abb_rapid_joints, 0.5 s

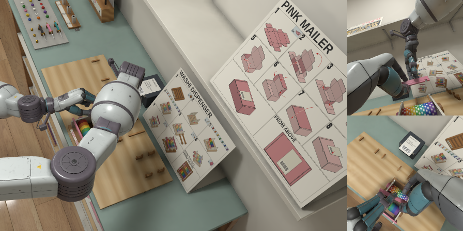R joints 108 20 -93 71 94 -80 43, 771 18 165, -64 3 -77, 76 17 -62, 30, tips 21 33 153, 30 84 154, 6 84 154. L joints 39 31 -42 116 -40 -44 85, 737 57 150, 77 -27 -58, -63 -14 -77, 3, tips 23 -41 153, 25 -73 155, 9 -56 79. Torso joints 476. Base. Camera 403 -839 1388, 39 48 -79, 88 -45 16
T_ROB_R: MoveAbsJ [107.9,20.3,-92.8,70.5,93.5,-80.2,42.7], vmax, fine, tool0;
T_ROB_R: g_MoveTo 30.2;
T_ROB_R: Set_thumb [21.2,33.2,153.0];
T_ROB_R: Set_index [30.1,83.8,154.4];
T_ROB_R: Set_middle [6.1,83.8,154.1];
T_ROB_L: MoveAbsJ [39.1,31.4,-41.8,116.4,-40.0,-44.4,85.4], vmax, fine, tool0;
T_ROB_L: g_MoveTo 3.3;
T_ROB_L: Set_thumb [22.6,-40.8,153.2];
T_ROB_L: Set_index [24.5,-73.3,155.3];
T_ROB_L: Set_middle [8.8,-55.7,78.8];
Set_torso [476.4];
Set_base [0.0,0.0,0.0];

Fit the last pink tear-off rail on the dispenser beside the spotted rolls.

T_ROB_R: MoveAbsJ [106.6,21.6,-92.7,72.9,93.2,-78.8,44.3], vmax, fine, tool0;
T_ROB_R: g_MoveTo 16.4;
T_ROB_R: Set_thumb [21.3,40.1,153.1];
T_ROB_R: Set_index [30.1,75.9,154.4];
T_ROB_R: Set_middle [6.1,76.0,154.1];
T_ROB_L: MoveAbsJ [39.1,31.4,-41.8,116.4,-40.1,-44.5,85.4], vmax, fine, tool0;
T_ROB_L: g_MoveTo 0.0;
T_ROB_L: Set_thumb [24.9,-56.7,148.4];
T_ROB_L: Set_index [27.1,-56.8,149.0];
T_ROB_L: Set_middle [8.7,-55.4,79.0];
Set_base [0.1,0.1,0.0];
